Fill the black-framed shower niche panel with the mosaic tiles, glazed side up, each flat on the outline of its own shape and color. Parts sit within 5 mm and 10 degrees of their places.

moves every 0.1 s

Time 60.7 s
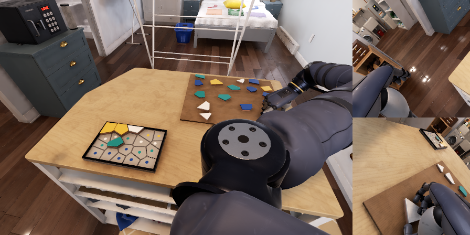C544 R600622370500600500403500478029t516516607i516578608m506543574r490540566l479539560e597550311 L377566299499600500587501450096t515512623i521394624m504394625r487393622l472396602e389548212 E439544

Rt501505500i501490500
Ri500495500
Rt500501500i500499500
Rt500502499i500498498r500500499l500500499
Rt500505498i501494497m500500497r500500497l500500497
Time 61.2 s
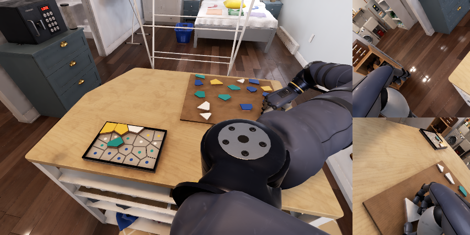C544 R600622370500600500403500478024t516519607i517574608m506543574r490540566l479539559e597550311 L377566299499600500587501450096t515512623i521394624m504394625r487393622l472396602e389548212 E439544

Rt500507498i501492497l501500497
Ri501493498m500500497r500500497l501501497
Rt500507498i501493498m500500497r500500497l501501497
Rm500500497r500500497
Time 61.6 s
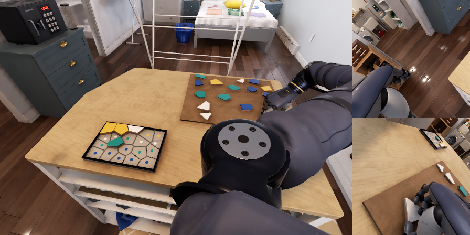C544 R600622370500600500403500478022t516520606i517572607m506543570r490540562l479540555e597550311 L377566299499600500587501450096t515512623i521394624m504394625r487393622l472396602e389548212 E439544

Rm500500497r500500497l500500498
R500500500m500500497r500500497l500500498
R500494500
R499487499m500500497r500501498l500501498
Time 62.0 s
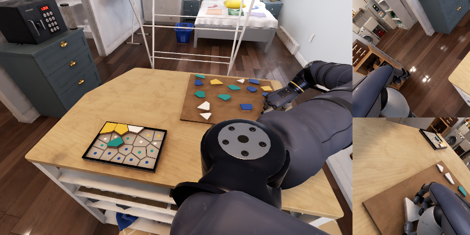C544 R600621370500600500403500478022t516520606i517573607m506543566r490540559l479540553e597549311 L377566299499600500587501450096t515512623i521394624m504394625r487393622l472396602e389548212 E439544

R495484498500499500500e500483497
R488485497500498500500
R476488496500496500500m500501499r499501499l500501499
R464490495500495500500
